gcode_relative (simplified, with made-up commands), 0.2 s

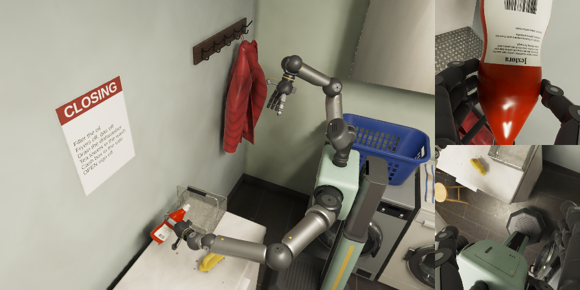R 404 -60 1489, 18 39 -90, 39 -87 -30, 126, tips 0 -75 145, 23 74 147, 0 74 147, -23 74 147. L 748 437 1041, 77 -51 -39, 58 29 76, 72, tips 0 47 145, 23 -41 147, 0 -43 146, -23 -37 146. Camera 188 1278 2244, 29 -75 -59, -93 -37 1

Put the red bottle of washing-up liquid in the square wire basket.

T2 G91 G1 X-0.2 Y-18.4 Z-0.8 A6.3 B-2.1 C-4.5 S57.7
